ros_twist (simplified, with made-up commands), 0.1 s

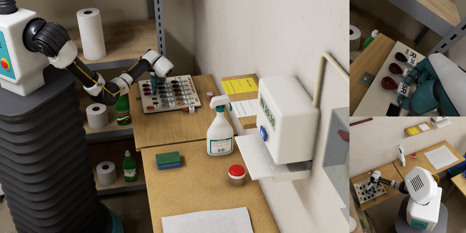R 527 -205 858, -7 15 -99, 74 67 5, 15, tips 15 26 124, 15 66 125, 7 45 64, -10 43 56, -22 41 51. Base. Camera -986 -1447 2092, 65 49 -58, 57 -82 -5

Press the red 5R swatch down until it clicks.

twist: {linear: {x: -0.078, y: -0.059, z: 0.012}, angular: {x: -0.28, y: -0.12, z: 0.09}}
gripper: {position: 0.016}
thumb: {thumb_x: 0.000, thumb_y: 0.000, thumb_z: 0.000}
index: {index_x: 0.000, index_y: 0.000, index_z: 0.000}
middle: {middle_x: 0.000, middle_y: -0.013, middle_z: 0.016}
ring: {ring_x: 0.000, ring_y: 0.027, ring_z: 0.024}
little: {little_x: -0.001, little_y: 0.008, little_z: 0.022}
cmd_vel: {linear: {x: 0.000, y: 0.000}, angular: {z: 0.00}}
